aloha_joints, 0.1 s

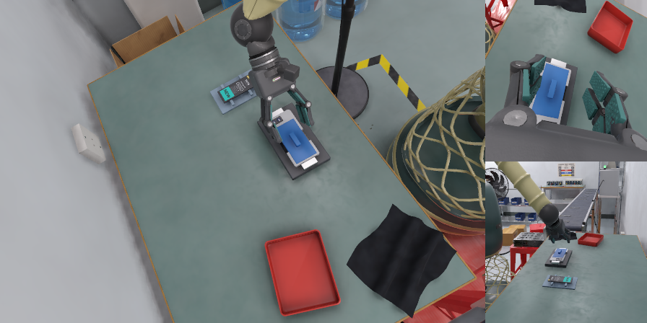R joints 152 16 -7 113 42 -52 45, 676 -228 121, 7 69 -72, 100 -2 8, 70. Torso joints 395. Camera 827 62 770, -2 -39 -92, -87 47 -18
[2.654, 0.279, -0.121, 1.969, 0.741, -0.911, 0.782, 0.62, 0.395]

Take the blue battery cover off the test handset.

[2.629, 0.327, -0.120, 1.951, 0.742, -0.994, 0.809, 0.62, 0.395]
